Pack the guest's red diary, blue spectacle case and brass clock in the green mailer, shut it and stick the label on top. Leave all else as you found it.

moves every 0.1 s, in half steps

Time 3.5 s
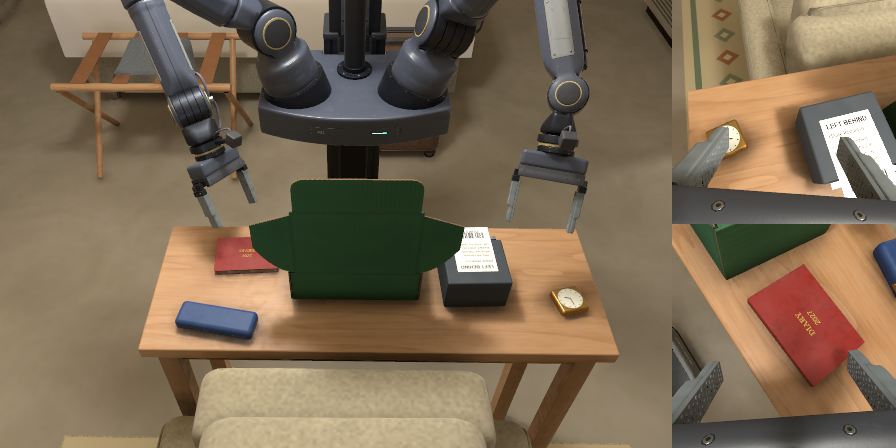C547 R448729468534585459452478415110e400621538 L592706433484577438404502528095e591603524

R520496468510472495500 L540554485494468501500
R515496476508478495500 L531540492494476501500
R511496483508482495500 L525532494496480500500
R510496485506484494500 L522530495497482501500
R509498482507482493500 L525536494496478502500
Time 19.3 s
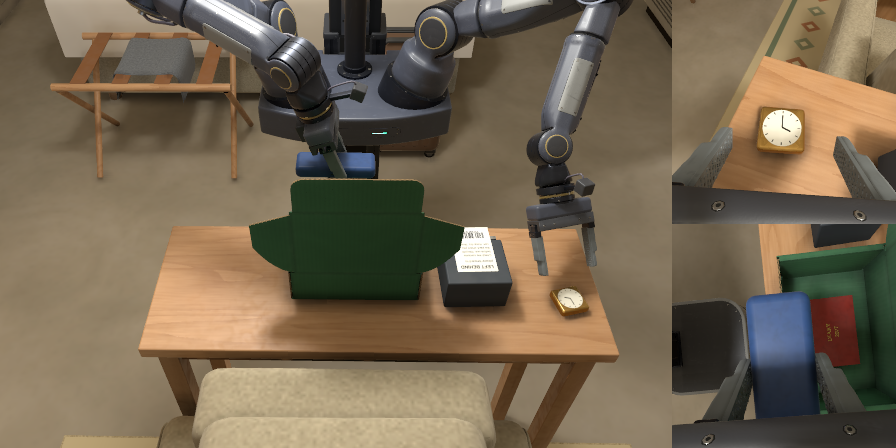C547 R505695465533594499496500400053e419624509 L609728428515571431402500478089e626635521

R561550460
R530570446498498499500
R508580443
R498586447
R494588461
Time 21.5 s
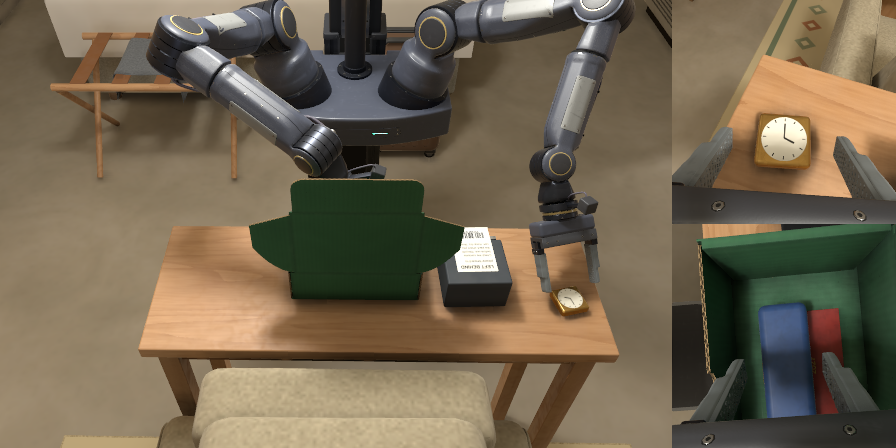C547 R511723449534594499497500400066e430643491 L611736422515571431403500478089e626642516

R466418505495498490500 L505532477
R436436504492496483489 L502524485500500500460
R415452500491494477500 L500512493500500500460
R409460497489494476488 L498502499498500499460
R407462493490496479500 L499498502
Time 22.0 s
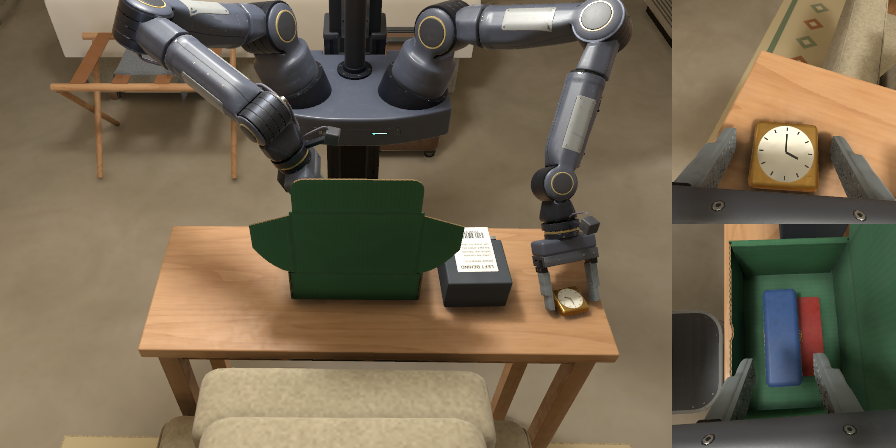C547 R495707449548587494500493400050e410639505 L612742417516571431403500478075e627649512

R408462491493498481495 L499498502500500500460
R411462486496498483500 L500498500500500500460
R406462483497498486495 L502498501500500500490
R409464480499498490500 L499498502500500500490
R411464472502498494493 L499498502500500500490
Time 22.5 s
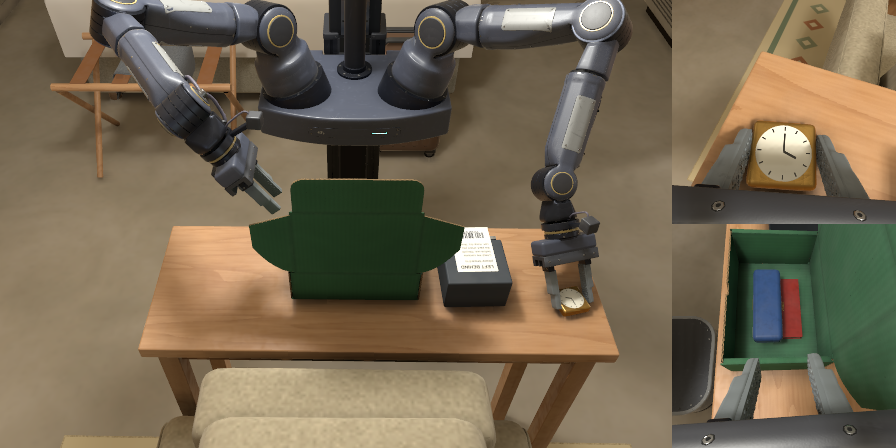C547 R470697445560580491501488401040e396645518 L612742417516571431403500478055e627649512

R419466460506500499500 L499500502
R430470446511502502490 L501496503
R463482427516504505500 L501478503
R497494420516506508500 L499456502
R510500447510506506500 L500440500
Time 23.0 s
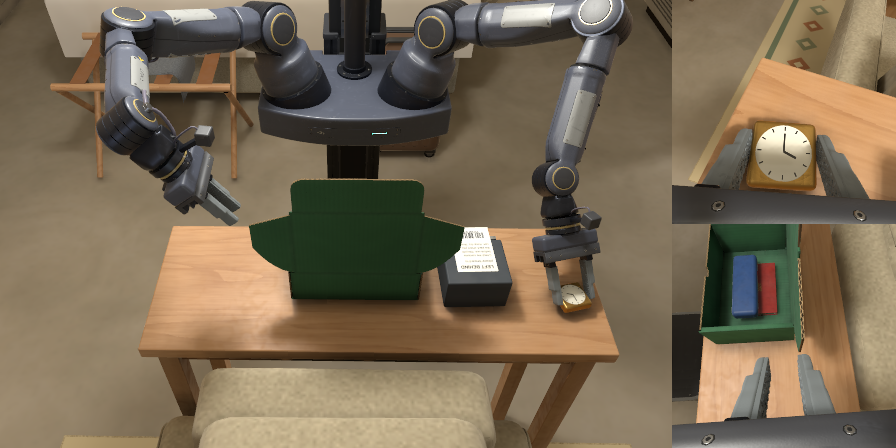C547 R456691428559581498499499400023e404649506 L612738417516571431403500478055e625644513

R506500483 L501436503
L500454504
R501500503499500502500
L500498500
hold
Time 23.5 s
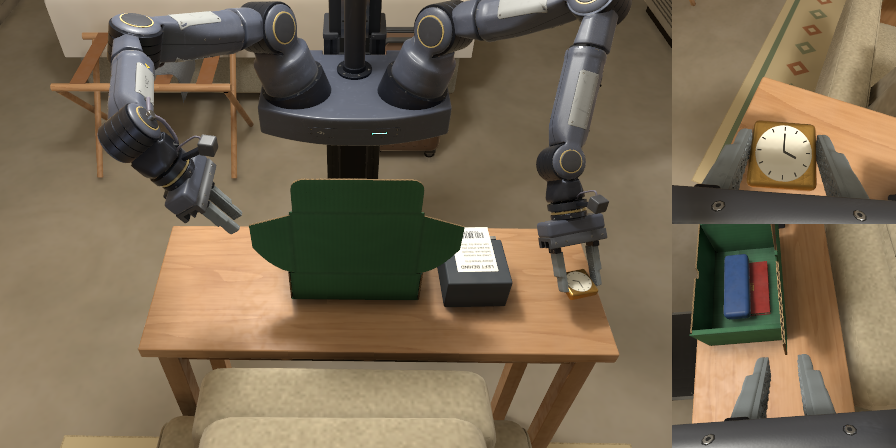C547 R457691426557582498497500400023e407649503 L612729417516571431403500478055e622636515

L495492504
L475468510
R499498502 L448444519500504500500
L419448527500506500500
L402466535500506500500
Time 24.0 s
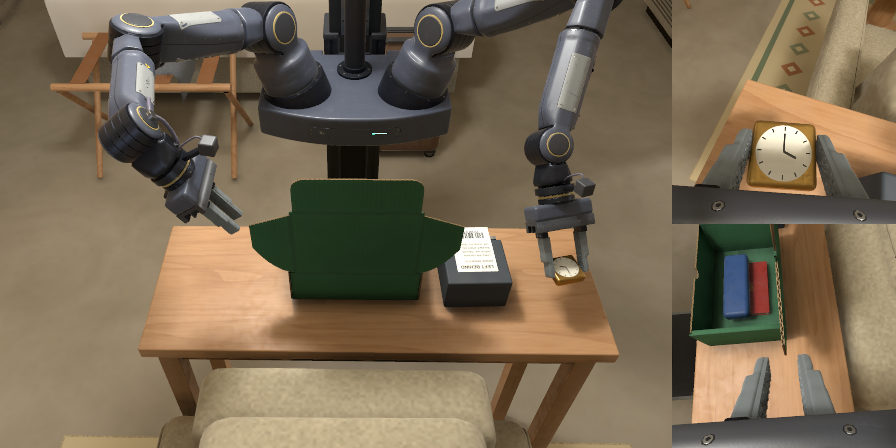C547 R457691426557582498497500400023e407649503 L602720421514571431402500480055e618629517

L395478535500508500500
L396480533500508500500
L393482534500508500500e480496480
L392484531500508500500
L391486526500508500500
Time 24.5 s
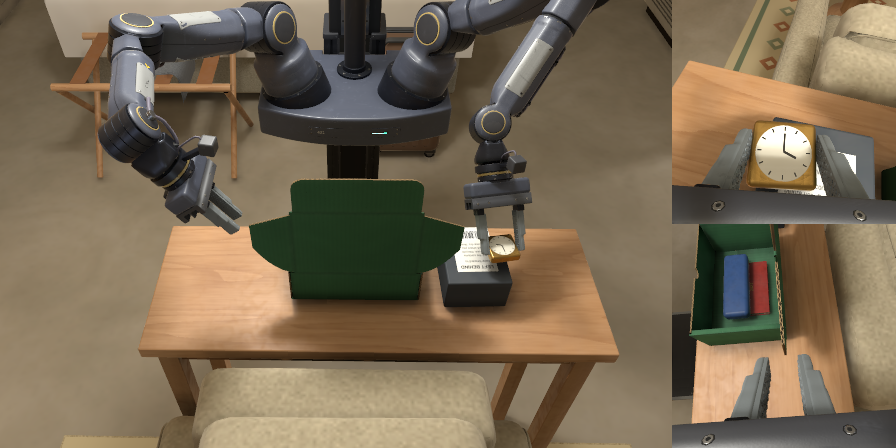C547 R457691426557582498497500400023e407649503 L573715430509571430401500487055e612625513

L390488520500508500500
L388490516500508500500
L388492512500508500500
L387494506500508500500
L390496501500508500500
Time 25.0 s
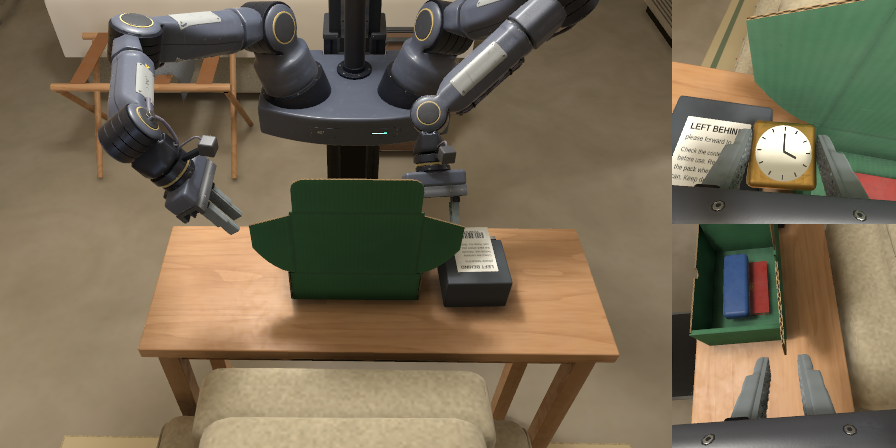C547 R457691426557582498497500400023e407649503 L543713433505571429400500494055e599627500

L390498498499508502500e439528447
L391500497499508502500e435532449
L390504494500510500500e427532454
L394510495500508500500
L426540493500506500500
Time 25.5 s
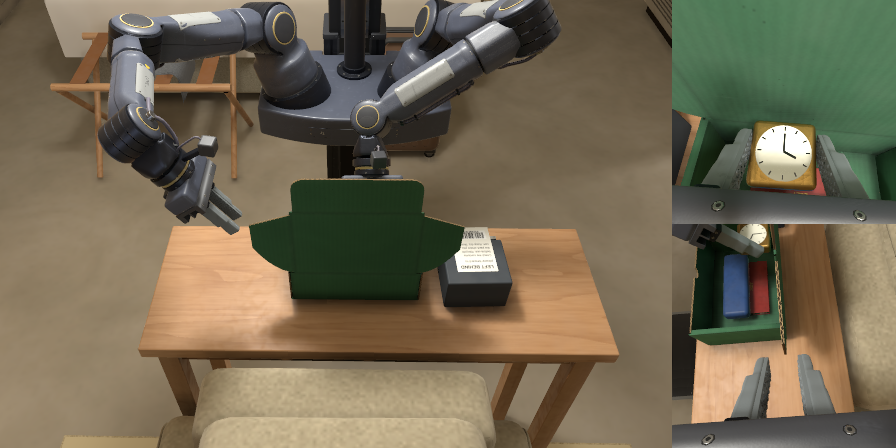C547 R457691426557582498497500400023e407649503 L513715431499571429400500501055e580635488

L466570490
L490588494
L498588499
L502564501499500502500
L503540502499500502515
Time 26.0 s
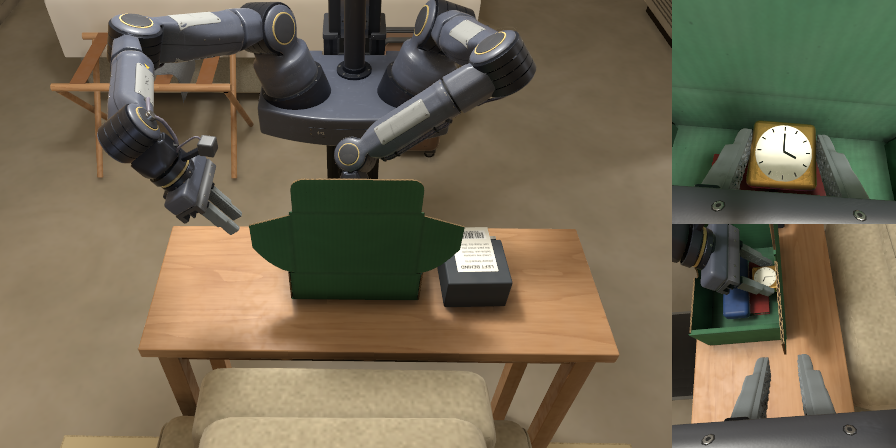C547 R457691426557582498497500400023e407649503 L508735430498571429400500503055e573649480

L503518502500500500500
hold
hold
hold
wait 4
L503498502
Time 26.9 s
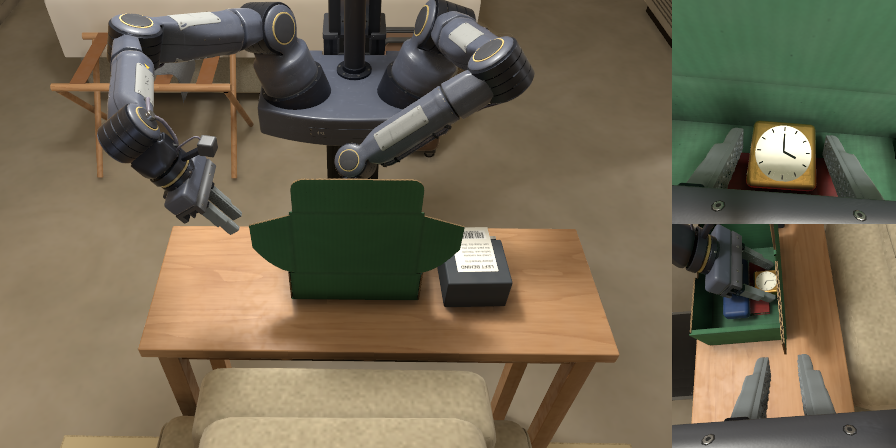C547 R457691426557582498497500400023e407649503 L508738430498571429400500503070e573651479

hold
hold
hold
L502454504
L501408506
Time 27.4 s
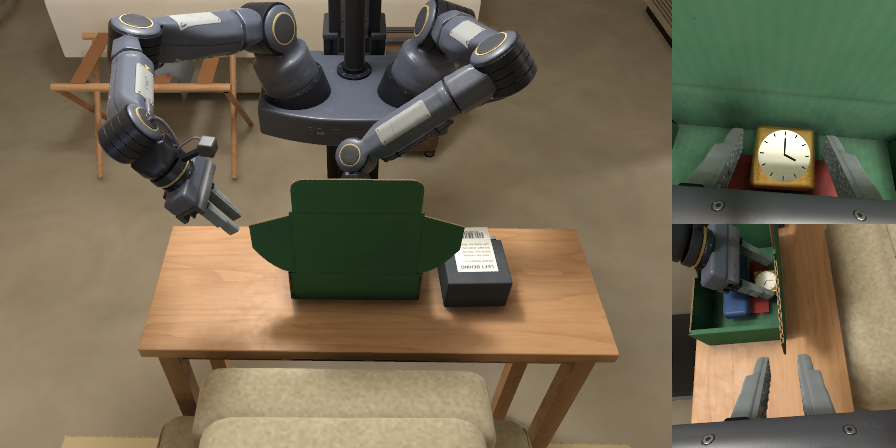C547 R457691425557582498497500400023e407649503 L508731430498571429400500503070e574648480

L503386507e526430531
L507394507500504500495
L523416508501518498500
L540440511504530498490
L549462512504536498500
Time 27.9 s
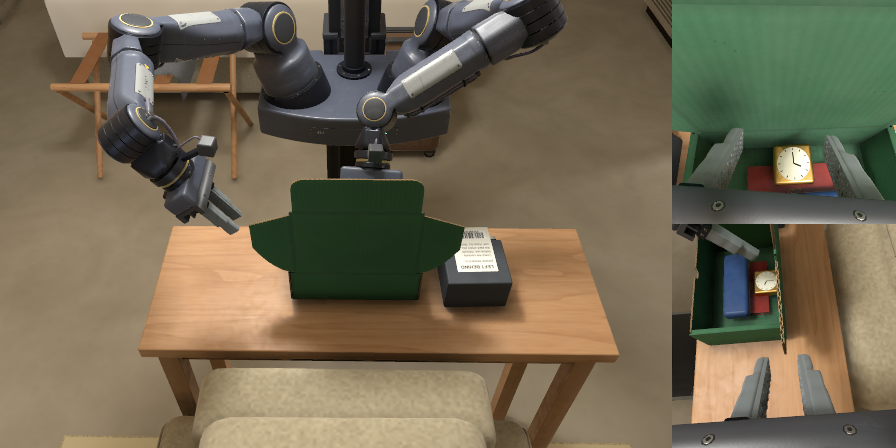C547 R457691426557582498497500400023e407649503 L514709432488572431402501518065e585631491

L550472511502536497486
L549476512502536497500
L549478512504536498495
L550478515505538496500
L548478514503538495496e549486553
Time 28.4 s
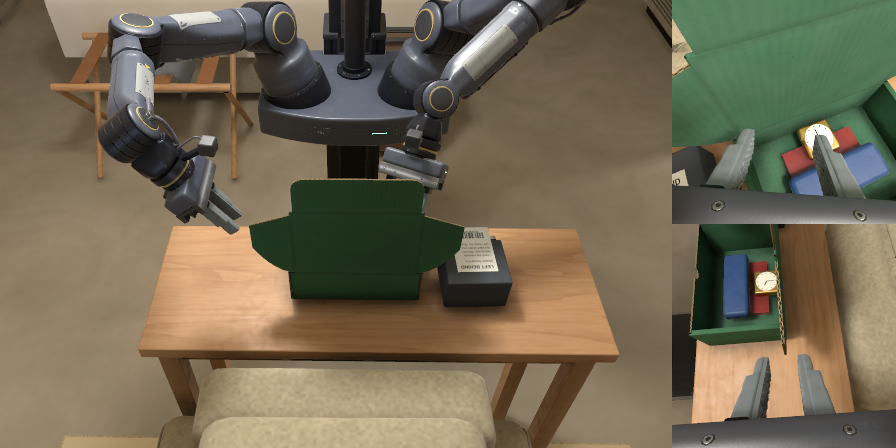C547 R457691426557582498497500400023e407649503 L528703435468575441414503551047e602622507

L549476512502536497500e559508545
L551476513502536497495
L551478513502538497500
L550478515504540498496
L550478515504540498500
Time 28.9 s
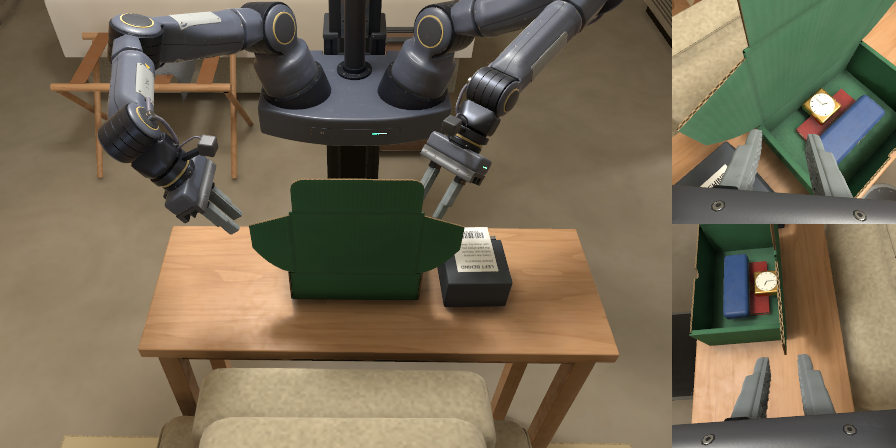C547 R457691426557582498497500400023e407649503 L541697438453577457436503577038e620630517

L550476518502538497495
L549478517502538497500
L549478517503538495496
L550478515503538495500
L551478513502538497496
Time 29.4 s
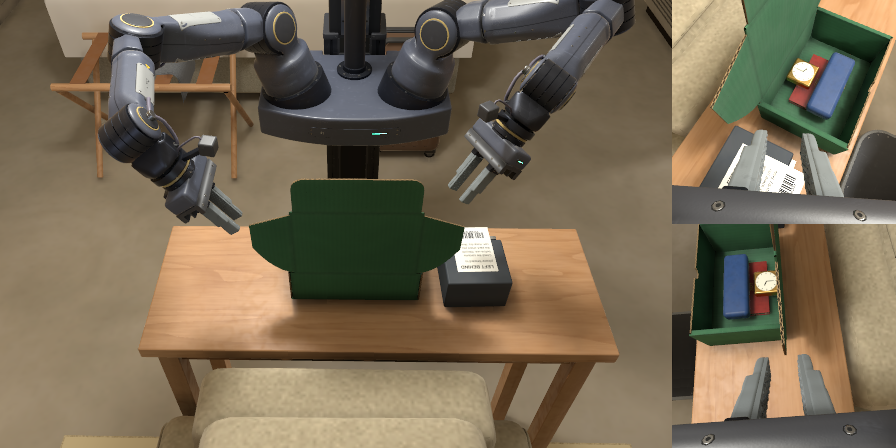C547 R457691426557582498497500400023e407649503 L555691442444579477466503594025e631644521

L549482505502538497500
L542486489503536495500
L530494457503534495500
L513506428502528497500
L492512416502524497500
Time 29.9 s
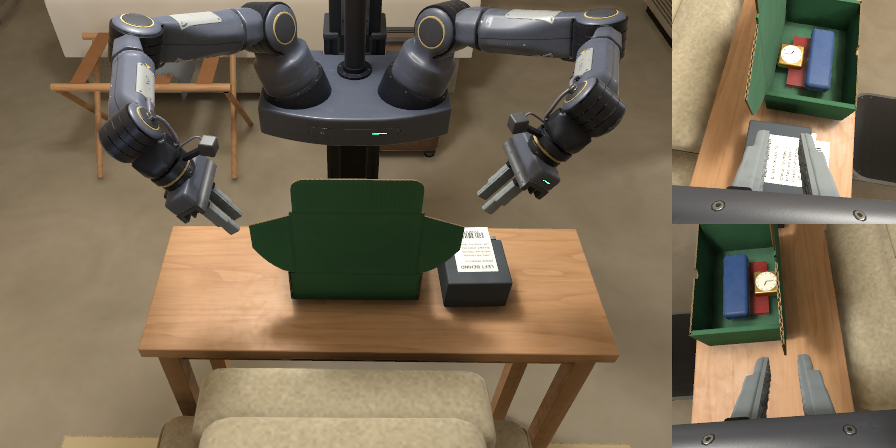C547 R457691426557582498497500400023e407649503 L563689431442581497496501600025e625652509

L476514423502518497500
L479508456501510498500
L491502485
hold
L501498503498498499500
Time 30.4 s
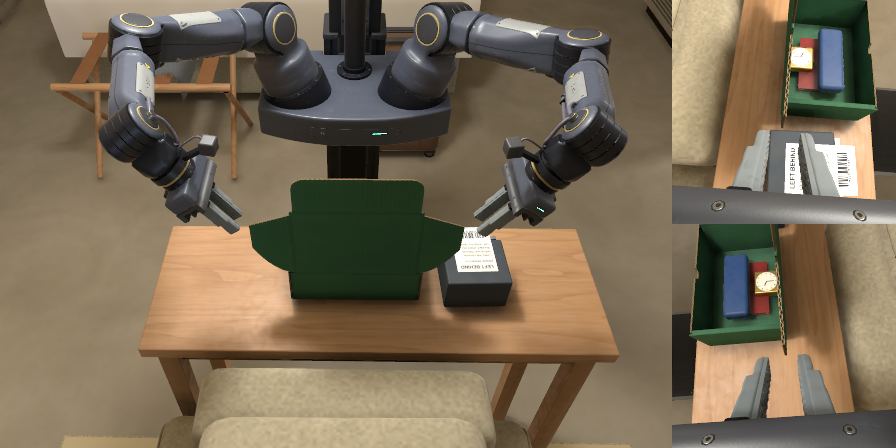C547 R457691426557582498497500400023e407649503 L560691423442582502503500600025e614656496

hold
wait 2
L499498502
L497498501
hold
hold
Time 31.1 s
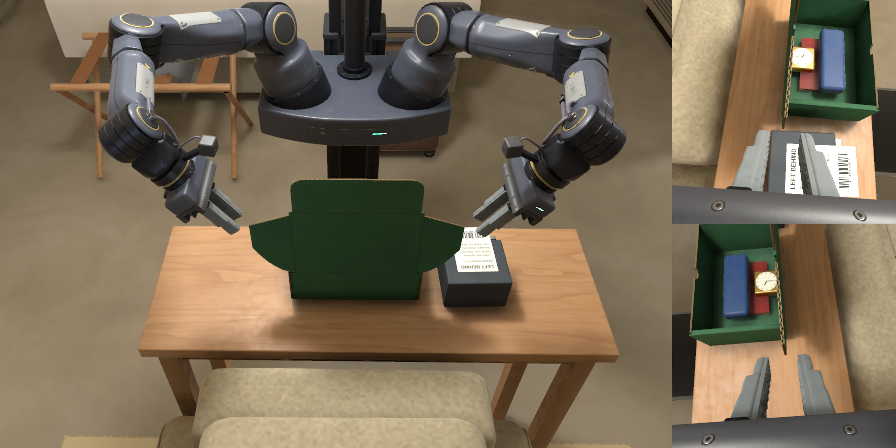C547 R457691426557582498497500400023e407649503 L560691423442582501503500600025e614656496

hold
R523534501 L476534501500502500500
R546564498502500501500 L452564500500504500500
R544562497 L455562500
R529538499500500500476 L472538503500502500475
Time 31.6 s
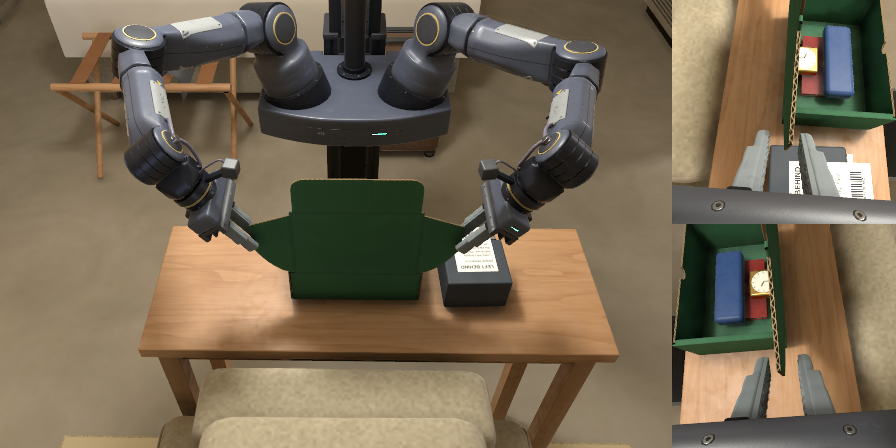C547 R464702425557582499497501400023e408653501 L552702422442582503505500600025e613660494

R514518504 L487518506
R505506503 L493506503
hold
hold
R501498503
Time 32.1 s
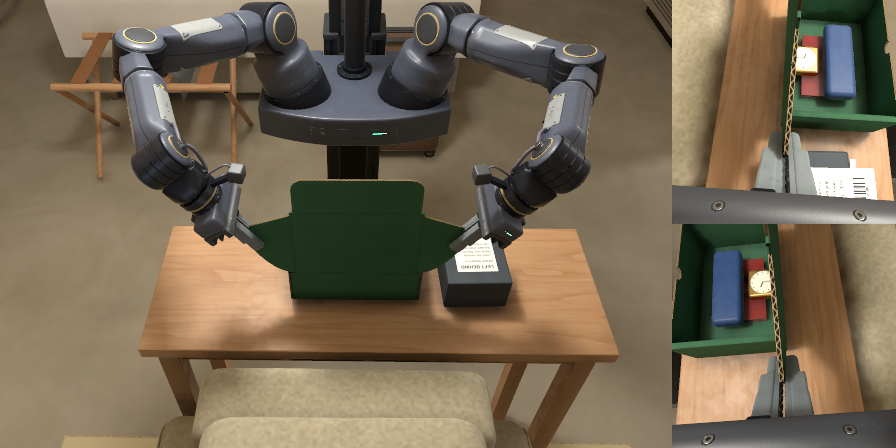C547 R466704425557582499497501400002e408655500 L550704422443582503505500600002e613662494

hold
hold
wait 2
R501498510500514500500 L501498510500484500500
R501498517500530500500 L501498517500470500500
R503498521500536500500e473466539 L500498522500464500500
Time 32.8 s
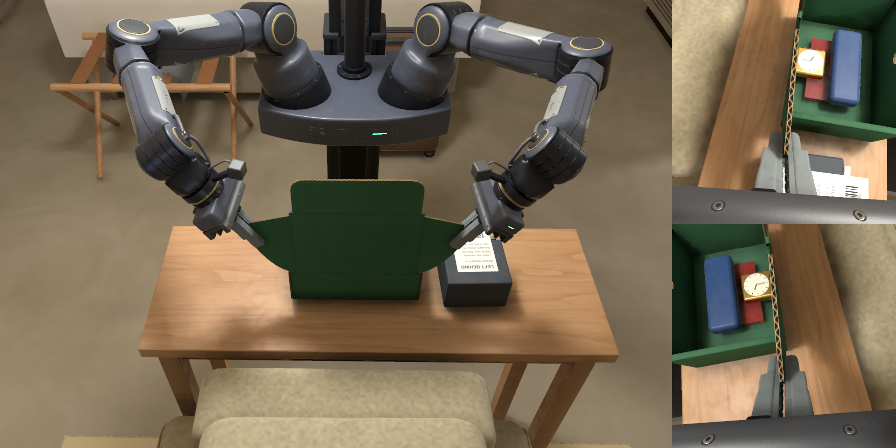C547 R466704427556582491483500401002e405652504 L550704424443582495491500600002e617660497

R504498519500536500500 L499498521500464500500
R504498519500536500500 L497498519500464500500
R506498520500534500500 L495498518501464498500
R507498519500534500500 L493498519501464498500
R508498517500536500500 L492498521500464500500
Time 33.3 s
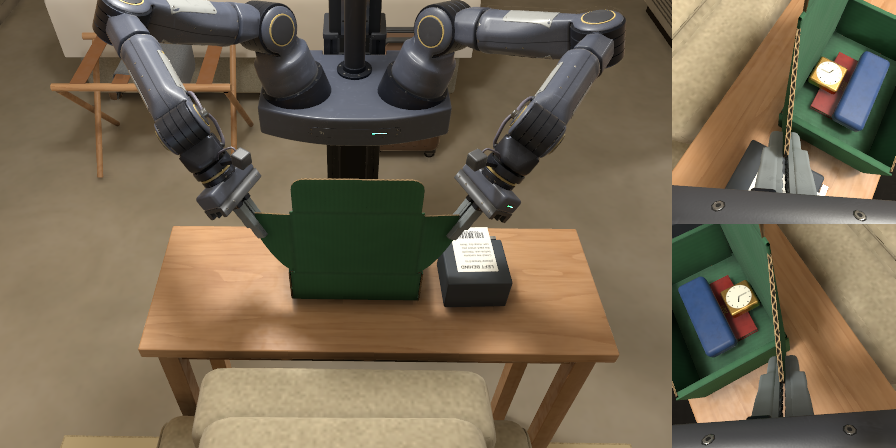C547 R467704432550582473452500412002e400642514 L549704429448582476458500591002e624653507

R510498518500536500500 L490498520500464500500
R511498516502536501500 L489498517501464498500
R512498515502536501500 L489498517503464499500
R512498515502534501500 L488498516501464498500
R515500514501534503500 L486498515501464498500
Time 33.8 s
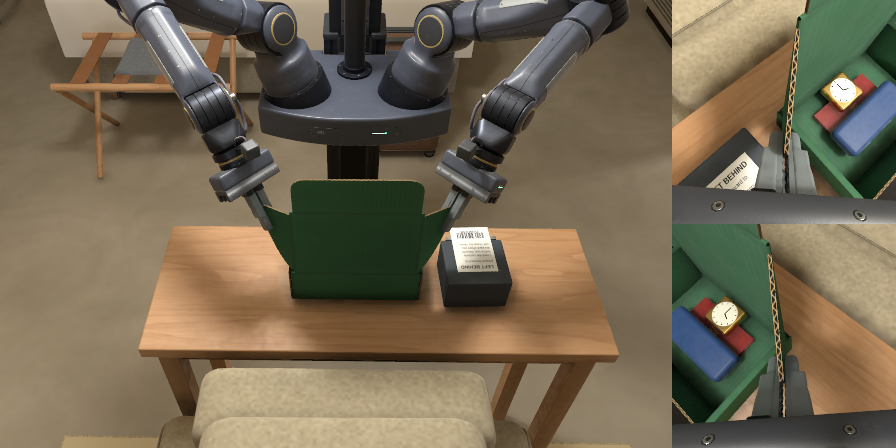C547 R470704435539582458426501433002e406627520 L546704433459582460430500571002e622638513

R515500514501534503500 L486498515501464498500
R516500512500536500500 L486498515500464500500
R516500512500534500500 L485498512500466500500
R517500511502534501500 L484498511501464498500
R518500509502536501500 L482498510503464499500
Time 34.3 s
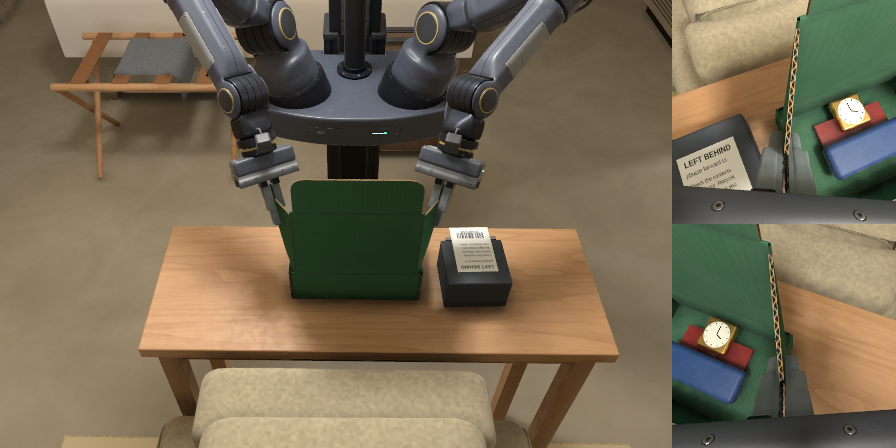C547 R474704438522582447408500461002e422612521 L542704436475582449410500544002e610622514

R518500509502536501500 L482498510502464501500
R518500509502534501500e568472494 L483498508500464500500
R517500506502534501500 L481498507500464500500
R518500505500534500500 L482498505500464500500
R519500503500534500500 L481498504500466500500
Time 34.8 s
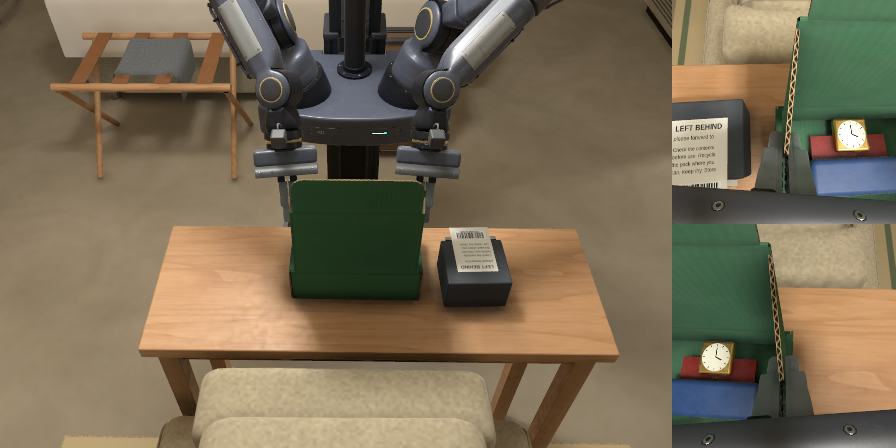C547 R479703439504582443400500493002e439604520 L538703438494582443401500512002e598616510

R517502504497532501500 L482498505497468501500
R511508509487522501500 L489506510487478501500e477504483
R504514517477508502500e538492500 L496512517477492502500e493504493
R498518522473502502500 L500516522471500501500e499508490
R498522522468500501500 L502518523469500500500
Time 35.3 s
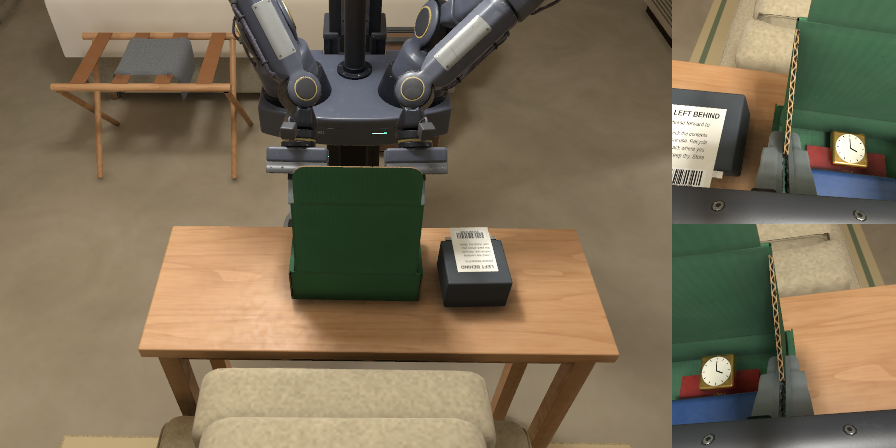C547 R481706443496571429400500506002e449603519 L536706441500571429400499499002e593616507

R499526521466500502500 L500522522465500499500
R500526519466502502500 L500524519464500501500
R501528517464502501500 L501524517464500501500
R500530514464500501500 L499526516464500501500
R500530514464500501500 L498528515462498500500
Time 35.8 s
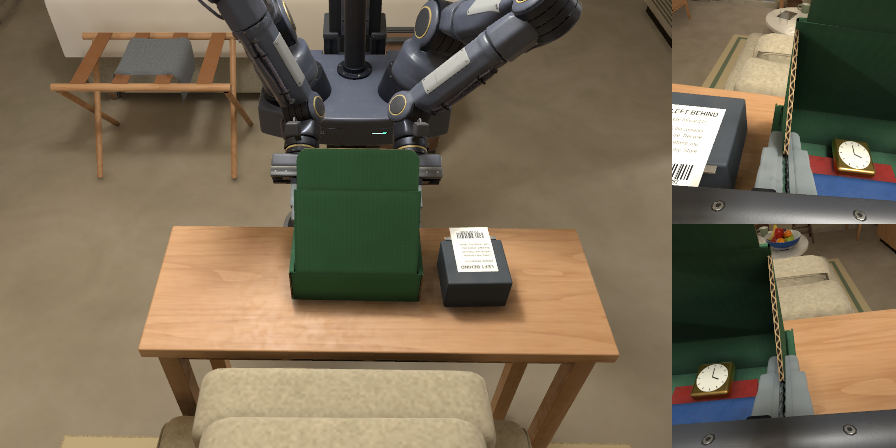C547 R481713447496543410400501505002e451615504 L536713446500543410400498500002e591630494

R500532512464500501500e514602414 L499528513462498500500
R501526510469500500500e496604429 L498524511469500500500
R498516506484502499500e491562461 L498512506484502499500
L498500503496500500500
R499500502500500500500
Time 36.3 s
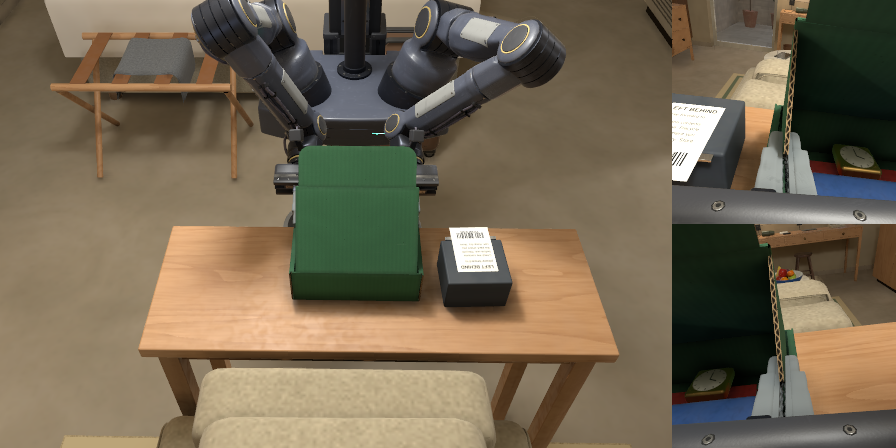C547 R481717449496526404400502505002e452633490 L536718447500526403400497499002e586646484

hold
hold
R499500502500500500518
hold
hold
hold
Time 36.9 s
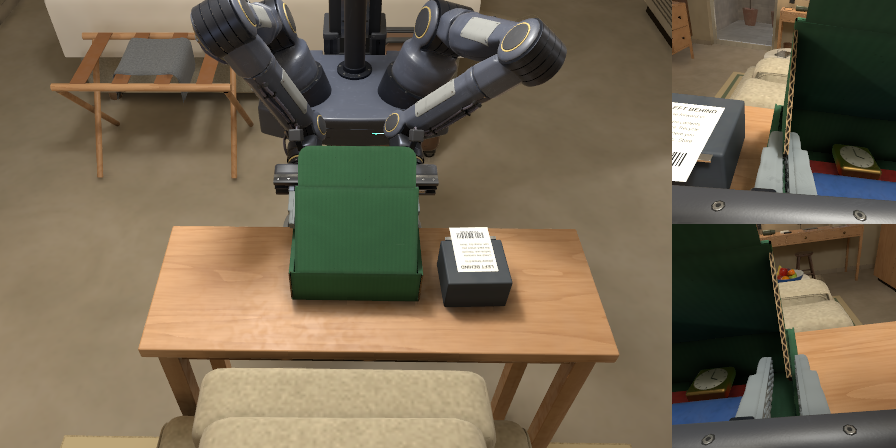C547 R481718449496526404400502505020e452633490 L536717447500527404400497500002e586645484

hold
hold
R499494516e491504499
R502482553e481510497
R504468576502498504500
R509458567508494514500
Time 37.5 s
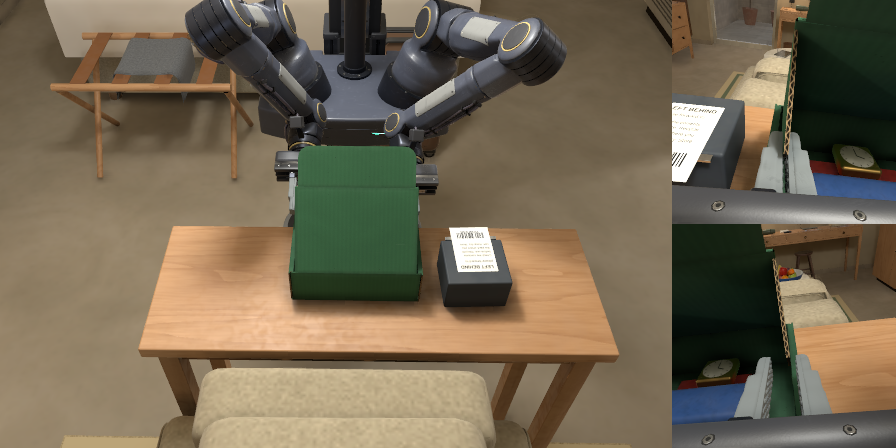C547 R482714458496527404400501504020e450633490 L536717447500527404400497500002e586645484

R512456545511492524500
R512456529515490529500
R512454522518488531500
R513454517518488531500
R513456517518488531500e493420593
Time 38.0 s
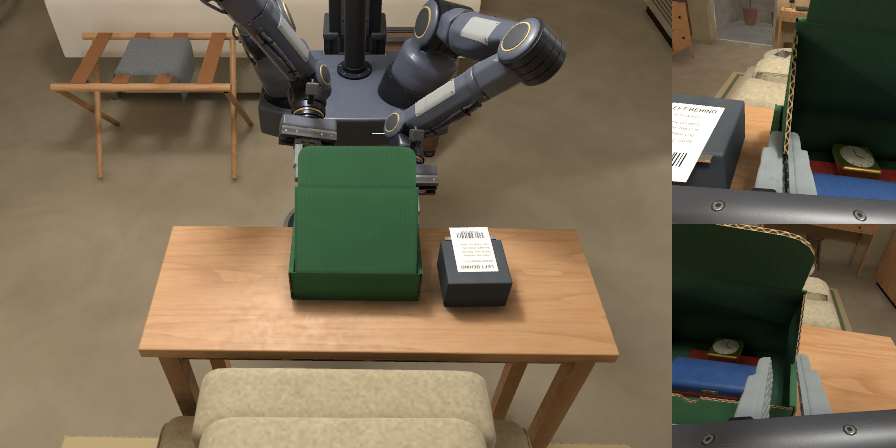C547 R485702466497539408403476493020e449612507 L536717447500526404400497500002e586645484

R514454516517486532500e492428599
R515454514516484531505e483442594
R517454513517482530500e477458585
R519454512514482530509e477466578
R519456512514480530500e479476570
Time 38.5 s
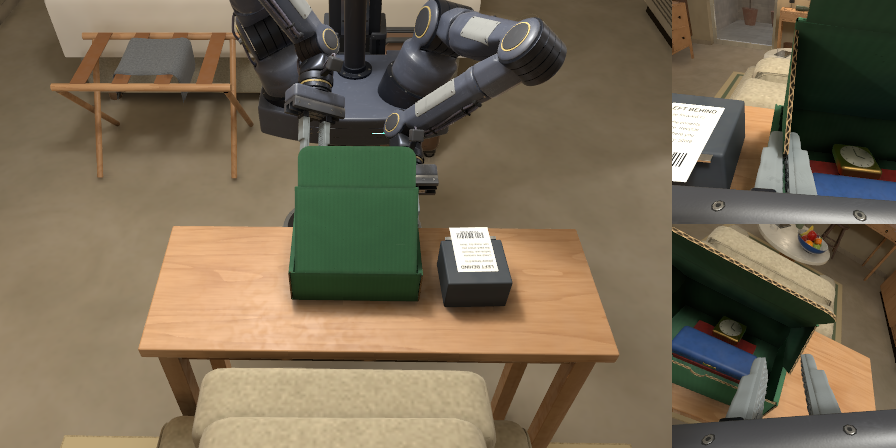C547 R489690470497552414416452474029e445598531 L536717447500526404400497500002e586645484

R519456512514480530504
R519454512514478530500
R518456509514478530504
R516458505512480529500
R518460497512478529500
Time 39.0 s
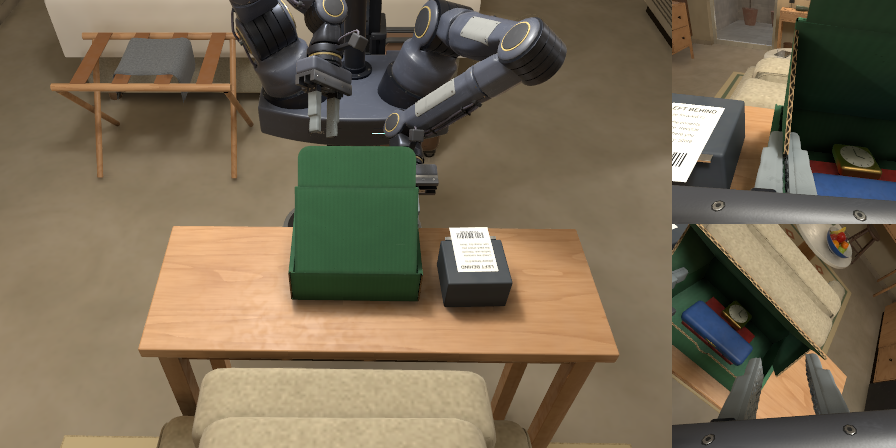C547 R494679472497561421439436453037e441594545 L536717447500526404400497500002e586645484

R521466485512478529500
R522472473511476528500
R524476463510474530500
R521482452508474529500
R518494445506476528500
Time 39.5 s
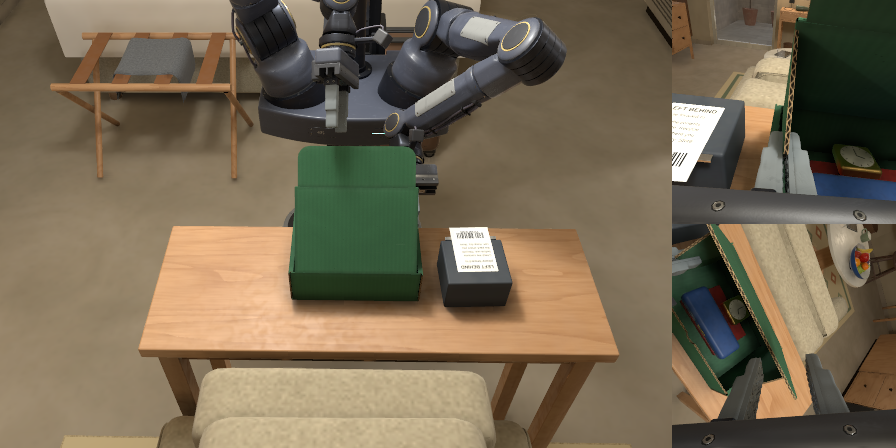C547 R500671463497568427470430436037e442595541 L536717447500526404400498500002e586645484

R513510439506474528500
R504534441506476525500
R499550457507480519500
R499554497512488510500
R501552529518496502500
